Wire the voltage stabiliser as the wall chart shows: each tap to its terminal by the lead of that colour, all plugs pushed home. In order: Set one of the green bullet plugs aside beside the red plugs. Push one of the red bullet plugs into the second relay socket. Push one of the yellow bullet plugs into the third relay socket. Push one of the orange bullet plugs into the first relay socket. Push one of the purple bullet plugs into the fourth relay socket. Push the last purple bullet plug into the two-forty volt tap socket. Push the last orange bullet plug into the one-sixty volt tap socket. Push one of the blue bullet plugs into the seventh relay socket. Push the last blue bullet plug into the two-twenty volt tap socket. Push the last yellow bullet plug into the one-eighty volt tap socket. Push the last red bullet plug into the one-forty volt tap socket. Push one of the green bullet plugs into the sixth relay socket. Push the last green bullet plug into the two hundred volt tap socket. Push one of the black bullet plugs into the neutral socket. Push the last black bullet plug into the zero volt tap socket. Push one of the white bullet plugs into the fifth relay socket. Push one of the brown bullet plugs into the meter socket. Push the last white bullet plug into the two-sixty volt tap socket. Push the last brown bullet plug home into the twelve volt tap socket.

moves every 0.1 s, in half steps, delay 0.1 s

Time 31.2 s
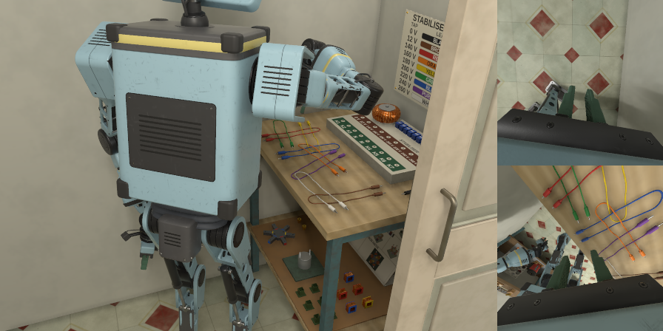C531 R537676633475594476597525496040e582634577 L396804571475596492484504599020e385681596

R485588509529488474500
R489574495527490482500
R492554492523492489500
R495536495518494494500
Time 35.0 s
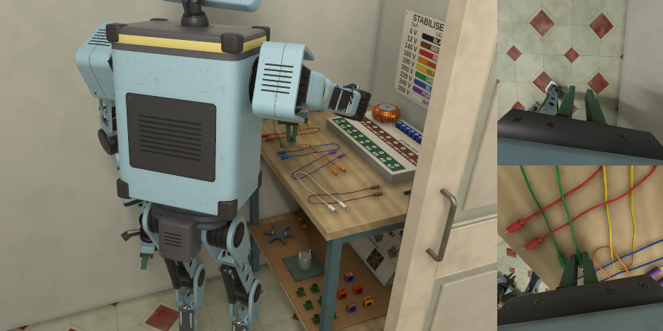C531 R537708642500600500600500506011e576643577 L396804571475596492484504599020e385681596

R445458556500532500500
R428474575500542498500
R421490583500546498500
R422506579500546500500
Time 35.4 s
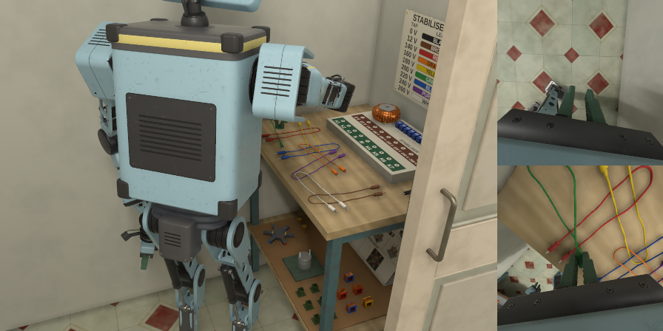C531 R524701655500600500598500481011e565640587 L396804571475596492484504599020e385681596

R430518575500542500500
R442532560502534499500
R456542545502526499500
R477544527502516500500
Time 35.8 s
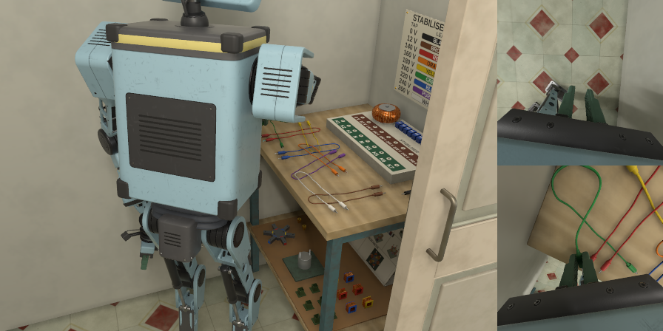C531 R510705669500600499589500453011e540638599 L396804571475596492484504599020e385681596

R491540510
R501530502
R502520500500500498513
R500510502
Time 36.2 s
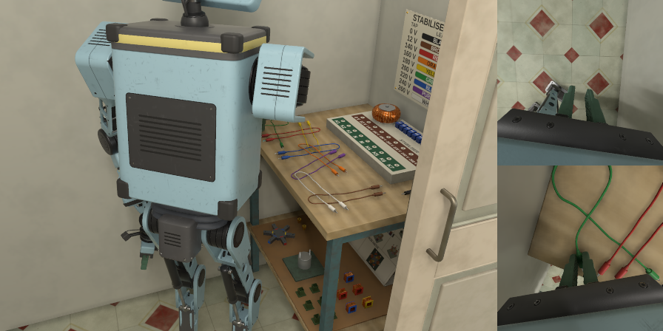C531 R508713672500600500586500449011e528638600 L396804571475596492484504599020e385681596

hold
R500502500
hold
R502486500
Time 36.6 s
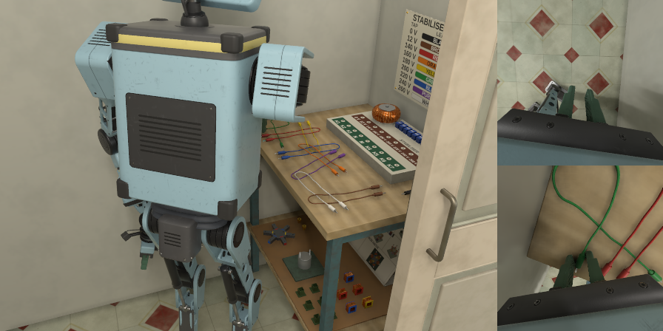C531 R508714672500600500586499449024e526638600 L396804571475596492484504599020e385681596

R500468500
R500456500
R500454500
R502466500
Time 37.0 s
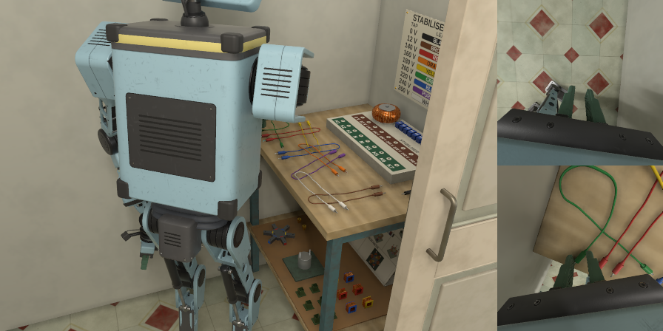C531 R508707672501600500586499449024e531637600 L396804571475596492484504599020e385681596

R500486500
hold
hold
hold
